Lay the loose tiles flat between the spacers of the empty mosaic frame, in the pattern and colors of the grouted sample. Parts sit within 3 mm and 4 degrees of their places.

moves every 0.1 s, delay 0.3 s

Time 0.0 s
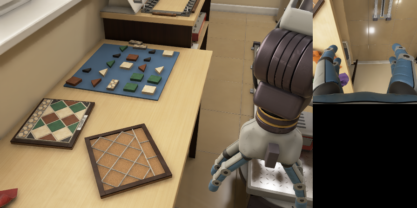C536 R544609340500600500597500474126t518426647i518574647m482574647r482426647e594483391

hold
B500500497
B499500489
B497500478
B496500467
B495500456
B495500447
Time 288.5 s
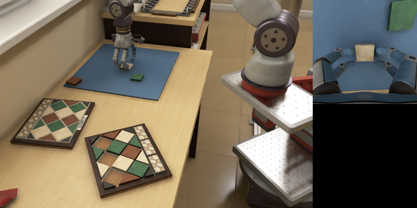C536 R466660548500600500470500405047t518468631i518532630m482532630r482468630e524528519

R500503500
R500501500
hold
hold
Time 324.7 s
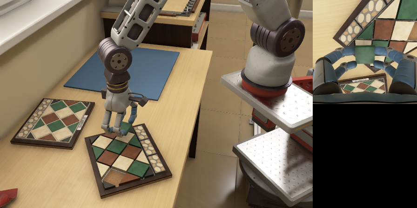C536 R472651428500600501464501407040t519472630i518528630m482528630r482473630e531518455

R498501457499501500500
R498503459499501500500
R497505461
R498509468500501500500
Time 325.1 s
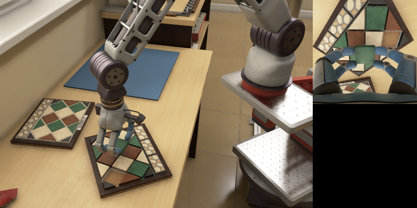C536 R470651409500600501462501407040t519472630i518528630m482528630r482473630e530523445

R499511477500502500500
R499511487
R499508494499501500500
R500505499
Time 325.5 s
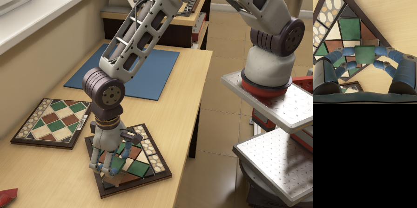C536 R470654394500600501461501408040t519472630i518528630m482528630r482473630e529530436

hold
R500500500
hold
hold
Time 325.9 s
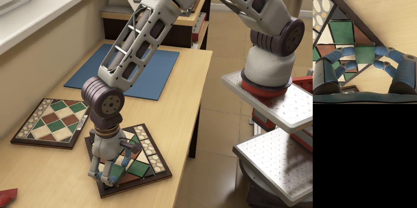C536 R469657391500600500459500409040t519472630i518528630m482528630r482473630e528533433

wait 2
R499503500
R498506499500501501500
R499507499
R500506500
R500506501
R500505500
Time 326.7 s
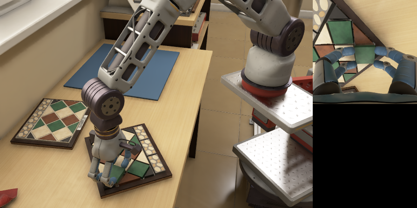C536 R469659391500600500459500409040t519472630i518528630m482528630r482473630e527534433

hold
hold
hold
R500500500t500502499i500497499m500497499r500502499
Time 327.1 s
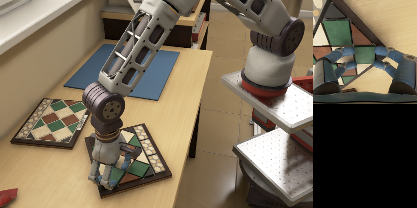C536 R469661391500600500459500409040t519472630i518528630m482528630r482473630e527535432

Rt500501500i500499500m500499500r500501500
Rt500499500i500501500m500501500r500499500
hold
Rt500498500i500502500m500502500r500498500
Rt500497500i500503501m500503500r500497500
hold
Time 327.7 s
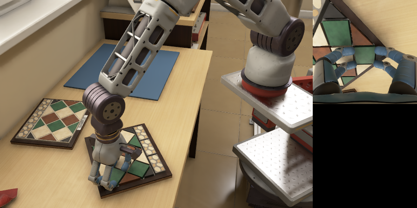C536 R469661391500600500459500409041t519472630i518528630m482528630r482472630e527536432

hold
Rr500498500
Ri500502500r500499501
R501500501
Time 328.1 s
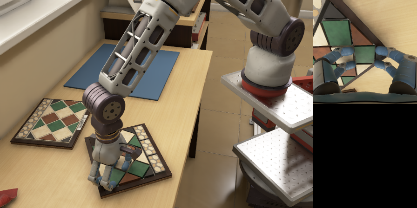C536 R469661391500600500459500409046t519469630i518531630m482531630r482469630e527535432

R502498503
R502499505
R502503506
R501504505
R501500502i500499501m500501501
R501496501
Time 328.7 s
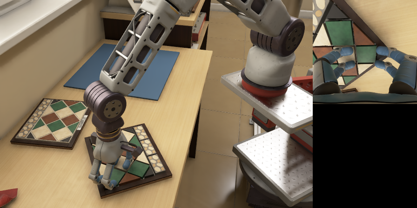C536 R470661392499600500459500409048t519468630i518532630m482531630r482468631e527534433

R500490501r500499500
R500486500
R500485500
R500489500
